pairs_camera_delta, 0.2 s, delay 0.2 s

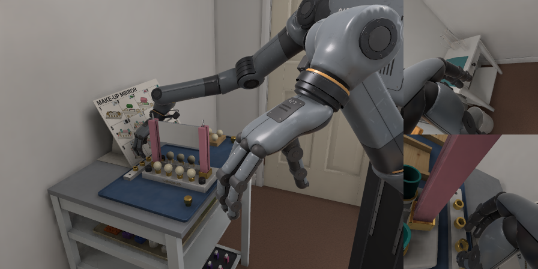R -213 71 1183, 4 92 38, -83 24 -50, 32, tips 17 23 123, 26 71 124, 6 71 124, -13 40 66. L 88 75 415, 4 92 38, 96 -14 24, 96, tips 17 13 122, 29 -106 123, 6 -107 125, -18 -107 121. Camera 1346, -4 -92 -38

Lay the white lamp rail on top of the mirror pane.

R: position x=+1 y=+14 z=+6 grip=-6 thumb thumb_x=+0 thumb_y=+5 thumb_z=+0 index index_x=+0 index_y=-4 index_z=+0 middle middle_x=+0 middle_y=-5 middle_z=+0 ring ring_x=+0 ring_y=+0 ring_z=+0 | L: position x=+0 y=+0 z=+0
